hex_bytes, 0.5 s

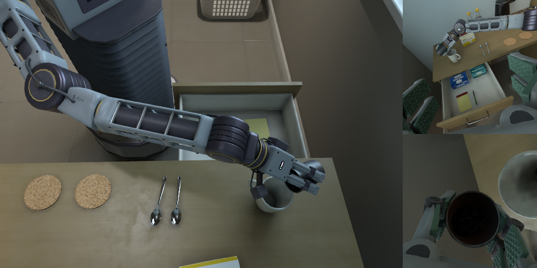R 249 555 178, 82 56 -14, -41 74 54, 56. L 75 277 703, -6 52 -85, -100 2 8, 112. Camera 908, 2 89 46, 100 -3 0

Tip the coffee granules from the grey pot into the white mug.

85F80C7E8A2F5FAAE1896800800800800800800000
